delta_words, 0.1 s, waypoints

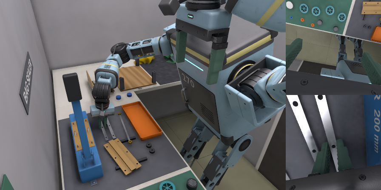R -217 689 818, -10 99 -4, -92 -11 -38, 14. L 111 185 416, 0 100 0, -37 0 93, 110. Base. Camera 1529, -1 53 85, 100 1 0

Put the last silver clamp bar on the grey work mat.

R down 3 tipleft 1 close 3 L right 0 B500501500
